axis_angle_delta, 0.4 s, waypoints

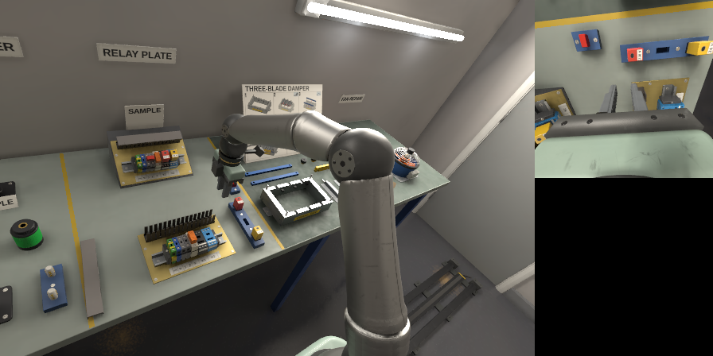R 606 17 90, 0 0 -100, -100 1 0, 25. Camera 95 368 696, 54 -55 -64, -51 -82 26

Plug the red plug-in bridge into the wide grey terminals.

position: 6.3 -7.7 -1.8; rotation: -0.09 0.24 0.97 0.5; gripper: 2.1
